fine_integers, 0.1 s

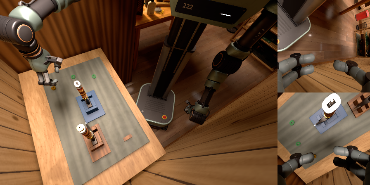R 412 -544 1045, -5 2 -100, 98 21 -5, 33, tips 0 -26 130, 12 25 131, -12 25 131. L 175 218 704, -70 18 -69, -50 56 66, 33, tips 0 26 130, 12 -24 130, -12 -25 130. Base. Camera 665 -149 1547, -49 -4 -87, -24 97 9
41200,-54414,104465,-19457,-24019,277,3335,0,-2581,12966,1151,2471,13051,-1151,2456,13066,17513,21752,70357,10385,-22006,-6726,3298,0,2575,12957,1151,-2411,13012,-1151,-2454,13028,0,0,0

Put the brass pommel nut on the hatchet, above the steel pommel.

41144,-57519,103615,-15567,-26700,88,3319,0,-2519,12970,1151,2434,13039,-1152,2440,13051,17511,21758,70363,10383,-22005,-6723,3281,0,2647,12959,1151,-2421,13003,-1152,-2395,13013,-4,0,-1
